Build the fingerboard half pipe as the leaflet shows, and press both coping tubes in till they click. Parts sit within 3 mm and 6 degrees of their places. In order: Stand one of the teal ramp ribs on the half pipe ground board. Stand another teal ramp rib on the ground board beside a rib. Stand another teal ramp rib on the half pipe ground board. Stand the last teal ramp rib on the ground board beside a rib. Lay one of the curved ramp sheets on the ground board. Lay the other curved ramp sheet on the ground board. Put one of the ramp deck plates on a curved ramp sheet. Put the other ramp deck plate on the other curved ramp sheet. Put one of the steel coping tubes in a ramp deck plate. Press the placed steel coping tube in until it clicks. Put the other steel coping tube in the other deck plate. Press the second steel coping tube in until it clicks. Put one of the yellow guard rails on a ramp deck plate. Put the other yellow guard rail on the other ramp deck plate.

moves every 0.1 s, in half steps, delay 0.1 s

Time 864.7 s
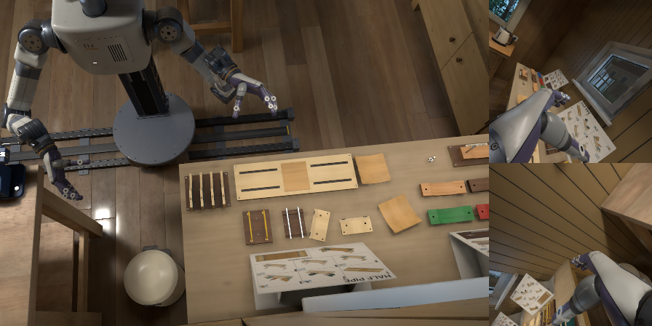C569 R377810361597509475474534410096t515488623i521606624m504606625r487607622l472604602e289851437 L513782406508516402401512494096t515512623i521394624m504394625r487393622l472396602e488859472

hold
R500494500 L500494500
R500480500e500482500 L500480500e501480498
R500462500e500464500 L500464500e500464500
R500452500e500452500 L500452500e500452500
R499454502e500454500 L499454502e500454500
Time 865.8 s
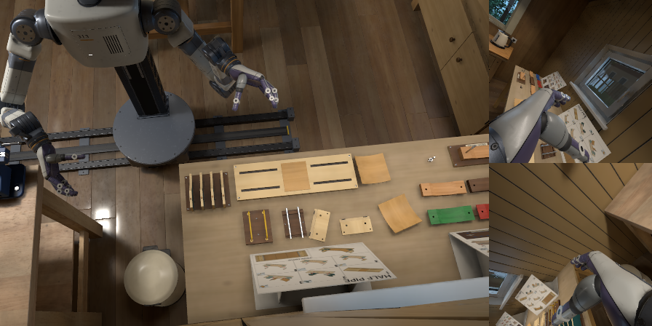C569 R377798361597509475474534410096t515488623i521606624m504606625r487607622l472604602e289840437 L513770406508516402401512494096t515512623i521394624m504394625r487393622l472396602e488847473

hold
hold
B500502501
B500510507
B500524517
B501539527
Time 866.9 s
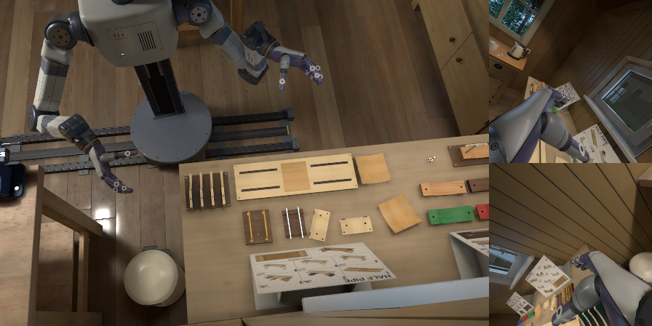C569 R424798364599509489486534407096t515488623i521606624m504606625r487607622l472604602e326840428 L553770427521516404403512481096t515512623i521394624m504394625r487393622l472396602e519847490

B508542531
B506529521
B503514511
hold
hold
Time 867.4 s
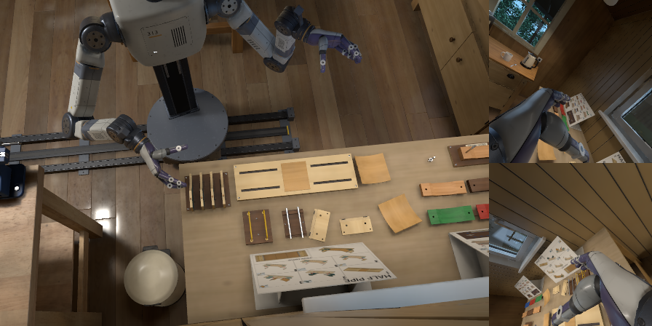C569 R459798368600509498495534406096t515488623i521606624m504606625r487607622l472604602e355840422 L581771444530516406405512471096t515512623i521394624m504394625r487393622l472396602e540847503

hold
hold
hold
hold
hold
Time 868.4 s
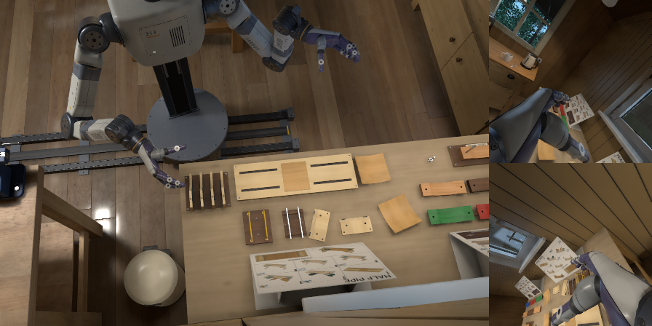C569 R457798368600509498495534406096t515488623i521606624m504606625r487607622l472604602e354840422 L579770444530516406405512471096t515512623i521394624m504394625r487393622l472396602e540847502

R454500483500512500500 L477532465505504512500t500487501i500514501m500512500r500512500
R435500475500516500500 L467546452507506516500t500488500i500511500m500512500r500512500l501506503
R413500467500520500500 L459560437511506522500t500488500i500511500m500512500r500512500l501509503
R401500462500522500500 L451568431512506523500t500488500i500511500m500512500r500512500l501510502e472514471
R394500459500522500500 L445572428513506521500t500487500i500511500m500512500r500512500l500511501e468514473
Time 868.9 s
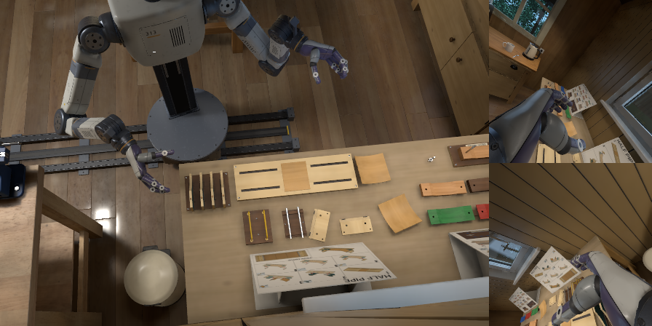C569 R444798363599509487485534407096t515488623i521606624m504606625r487607622l472604602e346839426 L573780434525524406403502475067t515494624i521413626m504412625r488412622l472407608e535849498

R395500460500522500500 L441574430515504520500t500489500i500512500m500512500r500512500l500512500e462516474
R395500460500522500500 L437572432513504519500t500491500i500512500m500512500r500512500l500512500e459516471
R398500460500522500500 L434570435514506517500t500491500i500513500m500512500r500512500l500512500e458514473
R409500463500522500500 L433570437514506514500t500491500i500506500m500505500r500505500l500511500e457514477
R423500470500520500500 L429568438514504512500t500491500i500505500m500505500r500505500l500505500e455514479
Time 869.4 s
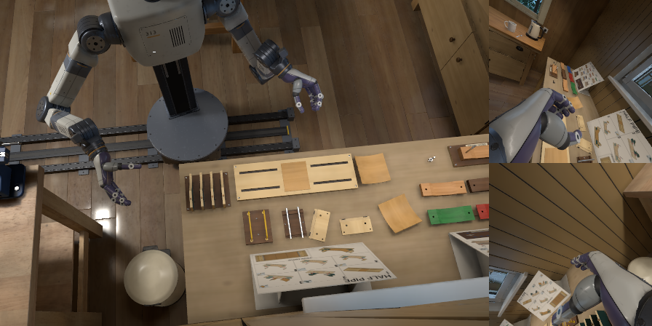C569 R418798352594509468467534412096t515488623i521606624m504606625r487607622l472604602e331835435 L557799417516538409403488478032t515478625i521431626m504431625r488430622l473427609e526853491

R446500481500516500500 L425570440515504510500t500496500m500504500r500503500l500504500e454514480
R466500488500512500500 L424568442515504507500t500500499m500501500e460510482
R484500492 L421566445515504504500t500495498i500504499m500502499e482502490
L418564448513506503500t500499500i500501500m500501500e486502491
R500500500 L416564451512506502500e473504488
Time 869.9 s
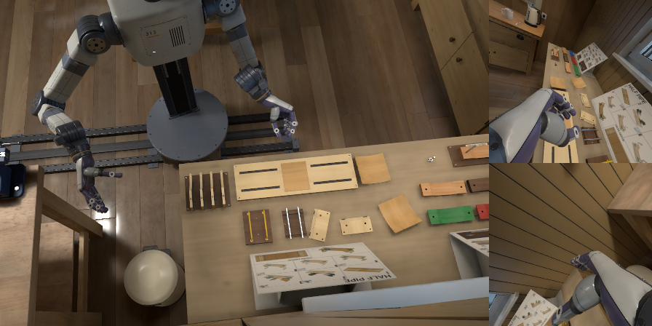C569 R404798347590509457456534417096t515488623i521606624m504606625r487607622l472604602e327834439 L538817402510550414403484480019t515471624i521437626m504435625r488436622l473434609e516856487

L415562453511506499500t500501501e457510485
L411560454511506496500e453508487
L406562456509506495500e453508487
L407560459506506492500e455506491
L407558462505506491500e455506491
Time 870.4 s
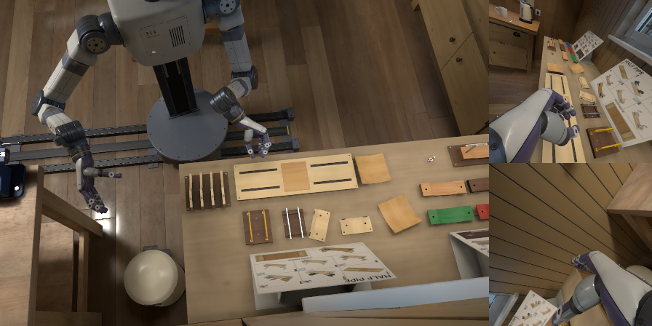C569 R404798346590509456456534417096t515488623i521606624m504606625r487607622l472604602e327834439 L515833390507558419402487483018t515470624i521437626m504437625r488436622l473434609e506857483

L407554465503508490500e457504493
L411550470502508488500e460504492
L422542475500506490500e467502493
L440532481499504492500e477500494
L458522488499504494500e489498494
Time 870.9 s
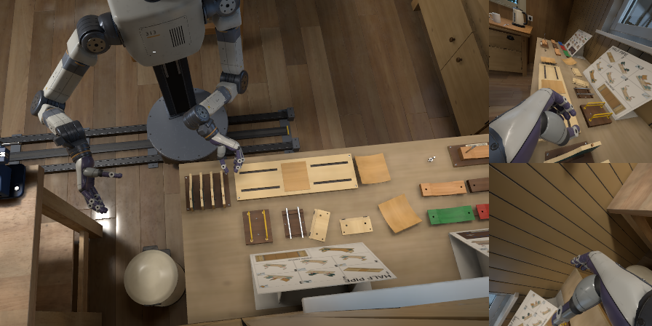C569 R404798347590509456456534417096t515488623i521606624m504606625r487607622l472604602e327834439 L493846382508560420401497487018t515470624i521437626m504437625r488436622l473434609e496859481

L475514492498504496500e505496494
L488506495e515494492
Le516494493
hold
hold
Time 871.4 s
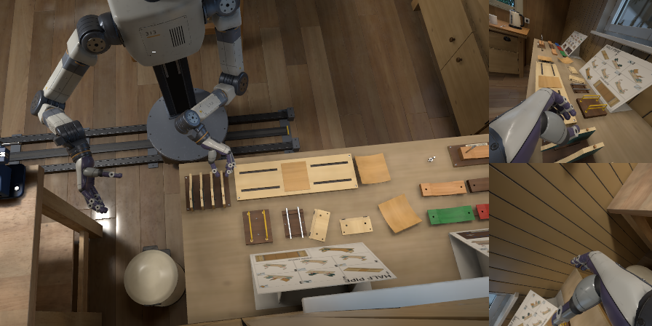C569 R404798347590509457456534417096t515488623i521606624m504606625r487607622l472604602e327834439 L487850380508558419401500490018t515470624i521437626m504437625r488436622l473434609e496857480

hold
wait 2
L500504497
L499510494
L499520489
L500528484
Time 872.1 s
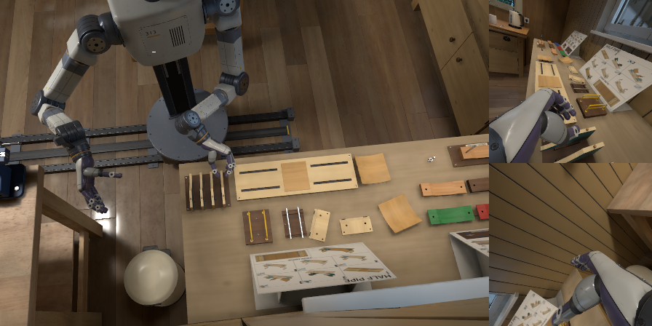C569 R404798347590509457456534417096t515488623i521606624m504606625r487607622l472604602e327834439 L487850379508558419401500490018t515470624i521437626m504437625r488436622l473434609e497857479

L501536480
L501538477
L501542477e499498492
L501540477e499496489
L499538479e498496490
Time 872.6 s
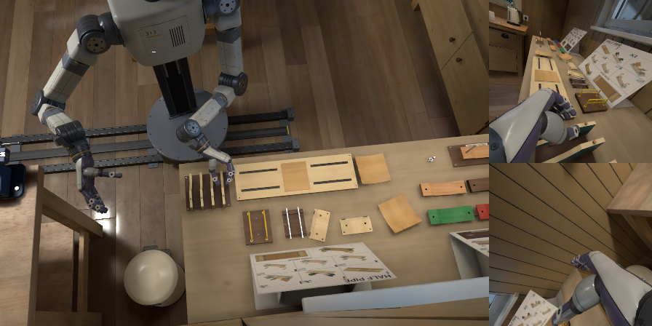C569 R404798347590509457456534417096t515488623i521606624m504606625r487607622l472604602e327834439 L487859374508558419401500490018t515470624i521437626m504437625r488436622l473434609e496857479

L500532482502500501500
L497524487
L499514492e506494489
Le510494491
hold
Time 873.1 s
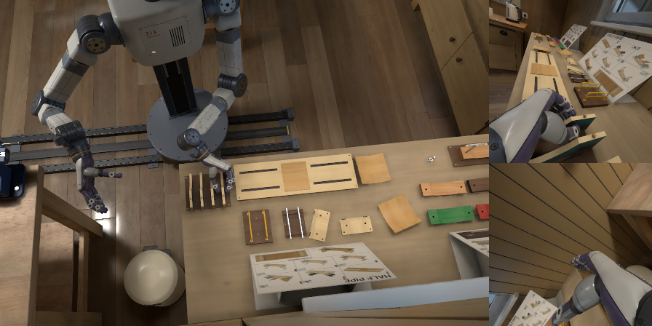C569 R404798347590509457456534417096t515488623i521606624m504606625r487607622l472604602e327834439 L486867370508559420401500490018t515470624i521437626m504437625r488436622l473434609e495856477

hold
Lt500495500i500506500m500505500r500505500l500505500
hold
Lt500495500i500507500m500506500r500505500l500505500
Lt500496500i500507500m500506500r500505500l500505500
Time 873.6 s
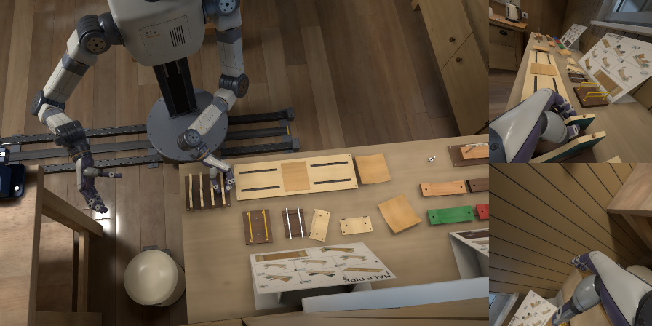C569 R404798347590509457456534417096t515488623i521606624m504606625r487607622l472604602e327834439 L486867370508559420401500490010t515466624i521441626m504440626r488439622l472438609e496856476

Lt500498500i500507500m500506500r500505500l500505500
L500502500i500503499m500501500r500507500l500507500
Lt501490496i499505497m500501498r500507500l500507500
L500502500t502481493i499507496m500502497r500503499
Lt502476491i499509495m500505497r501504498l501502499
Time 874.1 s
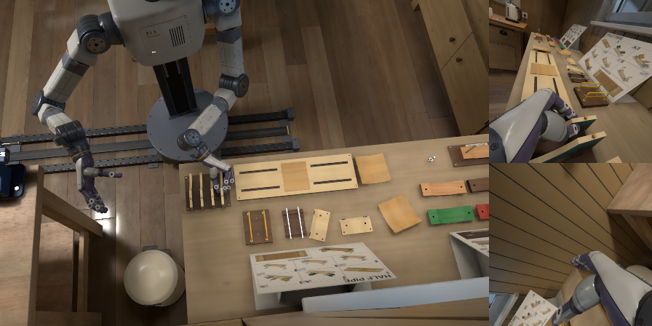C569 R404798347590509457456534417096t515488623i521606624m504606625r487607622l472604602e327834439 L487867370508559420401500490006t515467625i521447627m504445626r487446623l472446610e496856476

L497500500500498500500t501479492i499511495r501505498l501503499
Lr501504498
Ll501502499
Lr501505498l502503499
Lr500504498
L497498500
L497494500
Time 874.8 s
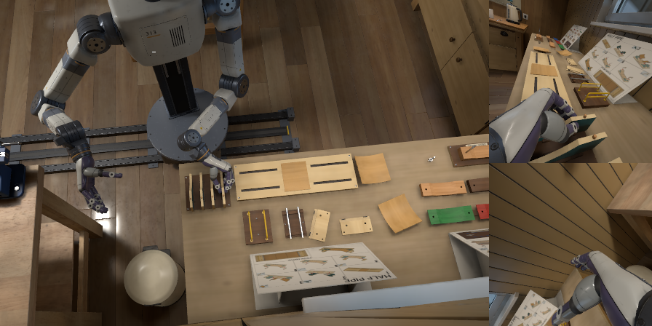C569 R404798347590509457456534417096t515488623i521606624m504606625r487607622l472604602e327834439 L487867370509559420401500489004t516464624i520445626m504445625r487446622l472446610e496856476

L497484500
L497474500
L500468500499506502500
L503466500500514503500
L516474500502524504500
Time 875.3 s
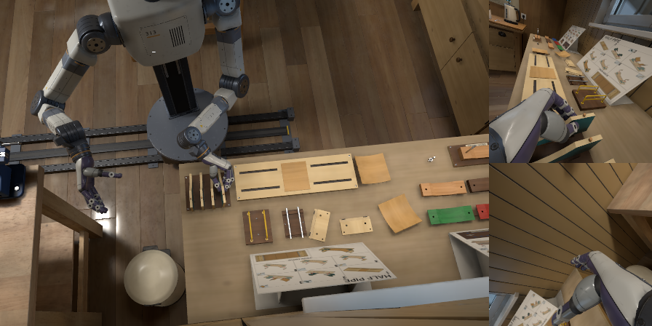C569 R404798347590509457456534417096t515488623i521606624m504606625r487607622l472604602e327834439 L487862370506559419400500492003t516463624i520444626m504445624r487447621l473449609e497856476

L528480500501538506500t499481493i500514495l499500500e574500527
L540488502502550507500e600496542
L547490503502560507500e618484549
L550494502504562508500e624468548
L554494501504564508500e630450543
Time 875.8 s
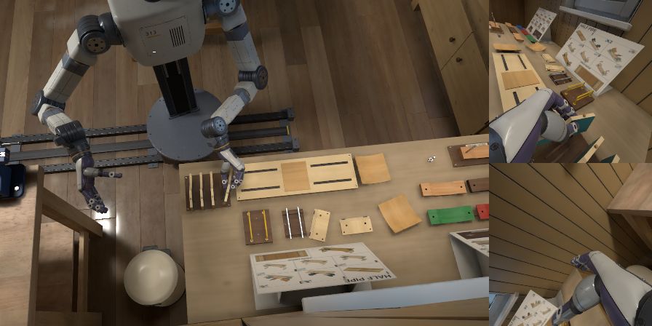C569 R404798347590509457456534417096t515488623i521606624m504606625r487607622l472604602e327834439 L494858371472560425405495531003t516464624i521445626m504446624r487447621l472449609e516855483

L555496499506566508500m501503499l501501500
L558496499508566506500
L555498499506562505500
L551498498506558505500
L549500497506552505500e560424487
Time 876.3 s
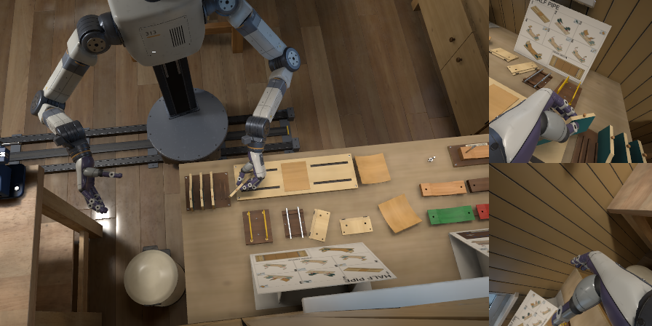C569 R404798347590509457456534417096t515488623i521606624m504606625r487607622l472604602e327834439 L505858372435561455436487575003t516464624i521445626m505445625r487447621l472449609e546838490

L549504497507550504500e531450479
L545508496506552502500e507472467
L541508495507552501500
L534508494506550502500
L524508496504540501500t498481493l499500500
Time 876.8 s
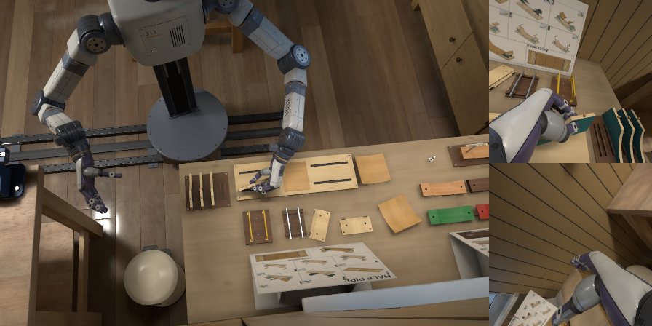C569 R404798347590509457456534417096t515488623i521606624m504606625r487607622l472604602e327834439 L516859372421561492474480595003t516464624i521445626m505445625r487447621l472449609e553826483

L517508498503530500500
L508504499501516498500
L503502500501508498500
hold
hold
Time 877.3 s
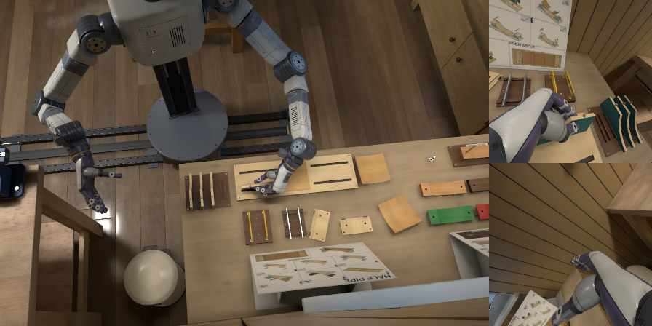C569 R404798347590509457456534417096t515488623i521606624m504606625r487607622l472604602e327834439 L519861372421561508492478597004t516464624i521445626m505445625r487447621l471449609e549824474

Lt498481493l501501499
hold
hold
L501504496499500502500
L501506493499502502500
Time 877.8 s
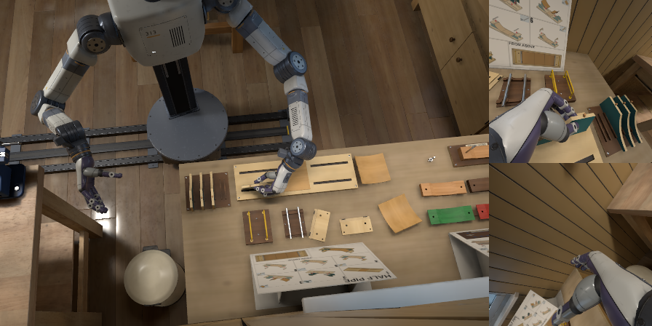C569 R404798347590509457456534417096t515488623i521606624m504606625r487607622l472604602e327834439 L519861372421561508492478597004t516464624i521445626m505445625r487447621l472449609e549824474

L500510490497504500500
L500512490
L500514490
L499510492
L500508490
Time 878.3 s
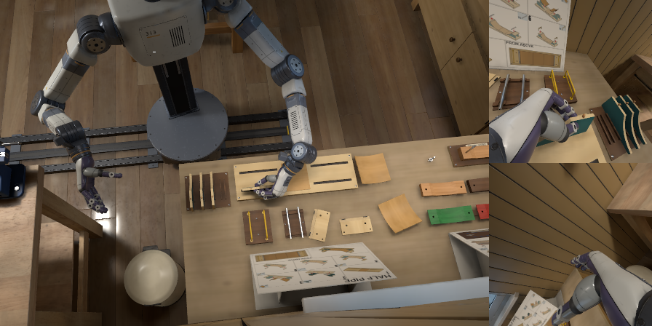C569 R404798347590509457456534417096t515488623i521606624m504606625r487607622l472604602e327834439 L519864370421561508494479598004t514464624i521445626m505445625r487447621l472449609e546824471

L502506491497500500500
L501502498488500498500
L499502507478500498500
L497500516473500498500
L496500520470502499500m500502499r501500500
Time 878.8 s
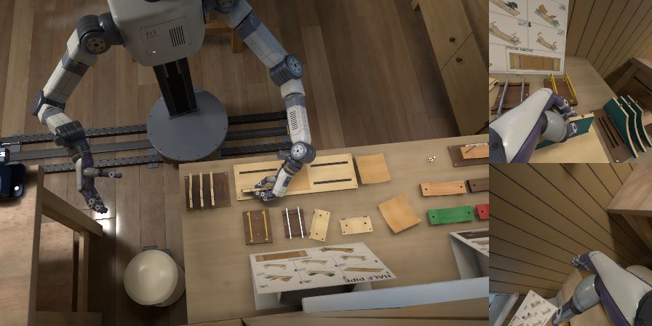C569 R404798347590509457456534417096t515488623i521606624m504606625r487607622l472604602e327834439 L519865369422562502494489599004t514464624i521444626m505446625r487448621l472450609e546826472

L493500518474502500500
L491502514480500502500
L491502508485500503500
L492504506489500504500
L496508505495500506500t502481493
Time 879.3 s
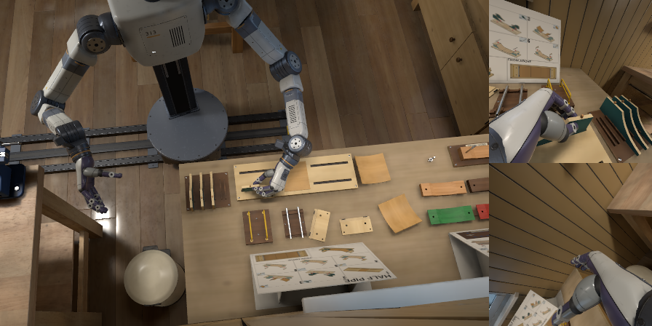C569 R404798347590509457456534417096t515488623i521606624m504606625r487607622l472604602e327834439 L517865373422561491495508600004t513464624i521444626m504445625r488447621l472449609e546833481

L502508501496500507500
L504510501499500507500
L504510501t501485495i500510496r500501500
L504510501t500495499i500504499m500501500r500501500
Lt499501500i500499500m500499500r500499500l500499500
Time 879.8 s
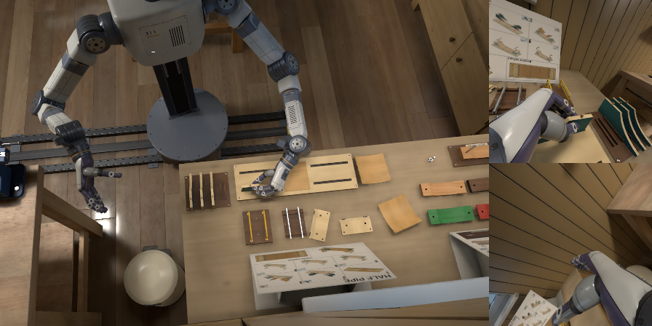C569 R404798347590509457456534417096t515488623i521606624m504606625r487607622l472604602e327834439 L517866373419557490494510599004t515464624i522444626m504445625r488447622l472449609e544835482

Lt498503500i499497500m500497500r500497500l499498500
Lt498505500i499495500m500495500r500495500l499496500
Lt500507499i499491499m500492500r500491500l501490500
Lt501503500i500494499m500495500r500492500l500488500
Li500497499m500497500l500491500
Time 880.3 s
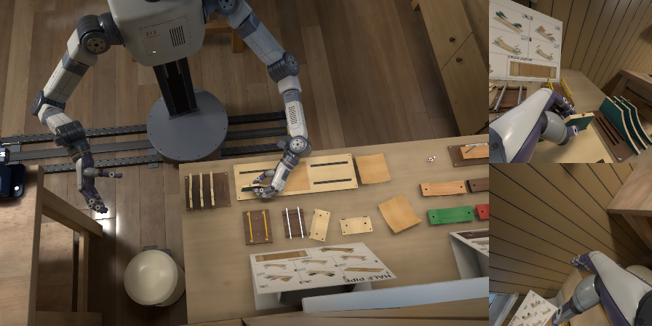C569 R404798347590509457456534417096t515488623i521606624m504606625r487607622l472604602e327834439 L518867373419557490494509599017t514470624i520437626m504438625r488440622l472442609e544835482

Li500501500l500495500
Li500501500
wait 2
Lt500494500i500505500m500505500r500505500l500504500
hold
Lt500494500i500506500r500505500l500504500
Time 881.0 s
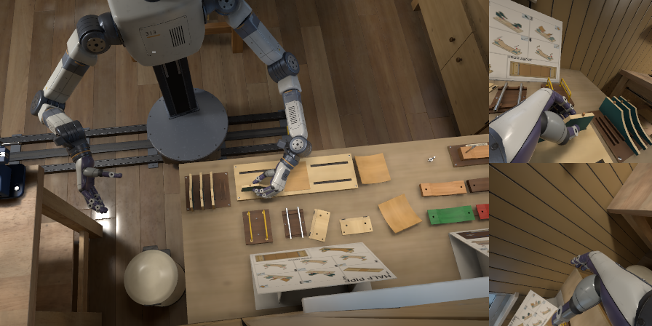C569 R404798347590509457456534417096t515488623i521606624m504606625r487607622l472604602e327834439 L518867373419557490494509599013t515468625i521439626m504439625r488438622l473437609e544835482

Lt500495500i500506500m500505500r500505500l500504500
Li500506500m500505500r500505500l500504500
Lt500500499i500501499r500505500l500504500
L500500500t500496499i500504499m499500500r500506500l500507500
Lt501487496i500506498m500501499
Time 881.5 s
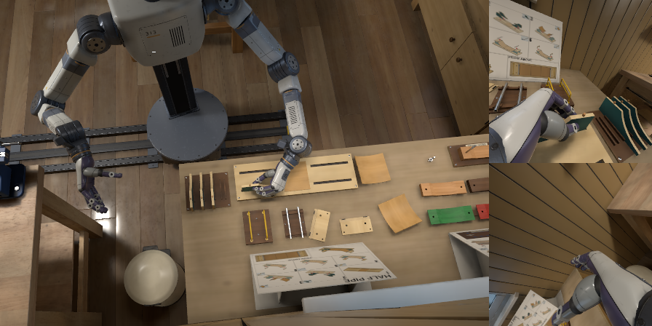C569 R404798347590509457456534417096t515488623i521606624m504606625r487607622l472604602e327834439 L518867373419557490494509599006t515466625i521443626m504445626r488446622l473443609e544835482

Lt502480493i500510497m500503498
Lt502476491i499512495m500505497r500504498
Li499513495r500505498
Lt502478492
Lr501505498
Lr501506498
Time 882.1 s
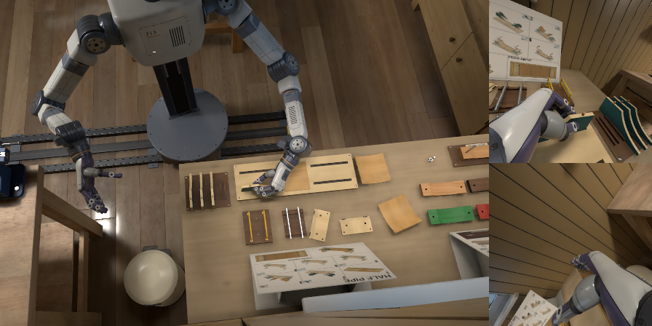C569 R404798347590509457456534417096t515488623i521606624m504606625r487607622l472604602e327834439 L518867373419557490494510599003t515463625i521444626m503445625r486448623l473448609e544835482

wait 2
L497500500
L494498501
L492498501
L490498500
L490498500500500503500
L492500501
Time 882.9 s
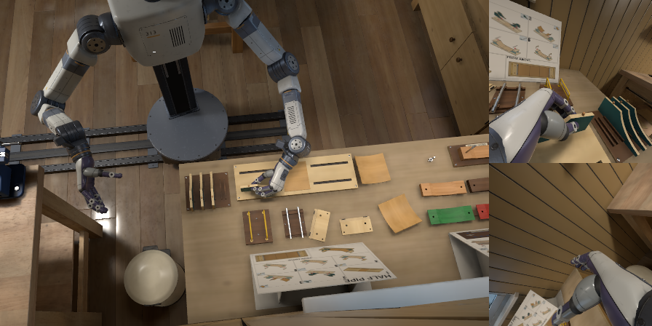C569 R404798346590509457456534417096t515488623i521606624m504606625r487607622l472604602e327834439 L516866373419558490494510599003t515463625i521444626m503445625r486448623l473448609e544836482

L496506502501500506500
L499508502499502507500t501479492m501503499r502506497
L499510502499502507500
L499508502t500484494i499510496r501505498
Lt500494499i500504499m500501500r500501500
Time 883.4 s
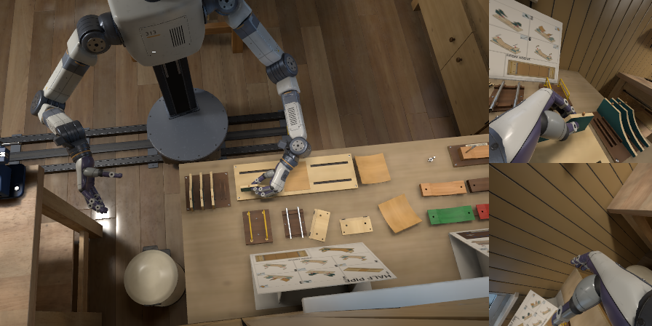C569 R404798347590509457456534417096t515488623i521606624m504606625r487607622l472604602e327834439 L517867373416554490495510599004t515463625i521444626m504445625r487448623l473448609e543836481

L497506500t500501500i500499500m499499500r499499500l500499500
Lt500503500i500497500m499497500r500497500l500496500
Lt500504500i500495500m499495500r500496499l500494500
Lt500506499i500492499m500492500r501489499l499492500
Li500495499m500495500r501492499l500493500
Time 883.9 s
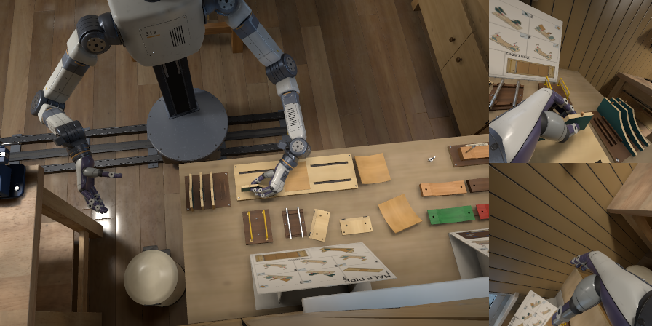C569 R404798346590509457456534417096t515488623i521606624m504606625r487607622l472604602e327834439 L516868373416553490495510599012t515467625i521440626m503441625r487444622l473443609e542837481

Lt500502499m501497500r501493500l500492500
Li500501500
L500500500t500499500i500501500r500499500
hold
hold
L502494501
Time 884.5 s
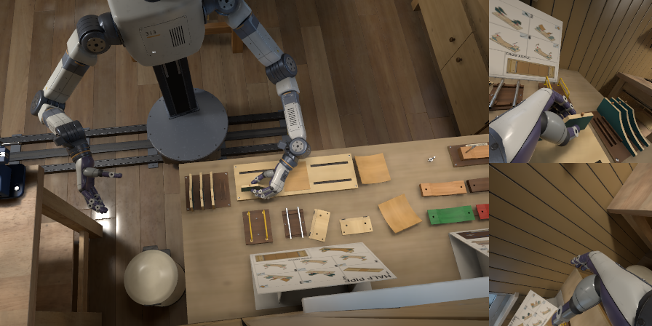C569 R404798347590509457456534417096t515488623i521606624m504606625r487607622l472604602e327834439 L516868373416553490495510599018t515470624i521437625m504437625r488436622l473434609e542837481

L504488501
L507476501500498500500e516488508
L507466501500494500500
L505454504500486500500
L498452506503476500500
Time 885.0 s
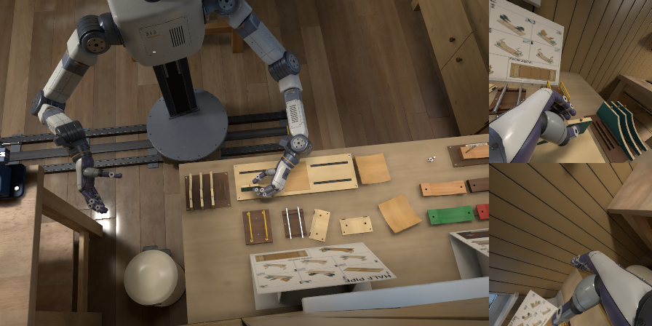C569 R404798346590509457456534417096t515488623i521606624m504606625r487607622l472604602e327834439 L518862373416554488492510599018t515470624i521437625m504437625r488436622l473434609e545835483

L486458507503466500500
L476466506503462500500
L471472507503460500500e528482541
L470478508503464500500
L465484507502468501500
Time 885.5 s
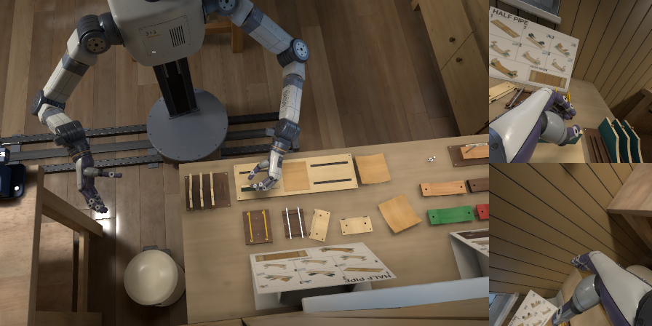C569 R404798347590509457456534417096t515488623i521606624m504606625r487607622l472604602e327834439 L513853374424555465462507592018t515470624i521437625m504437625r488436622l473434609e553831494

L466486506502468501500
L462488505502464501500
L456490505503458500500
L448492506504450501500
L440498507504444501500
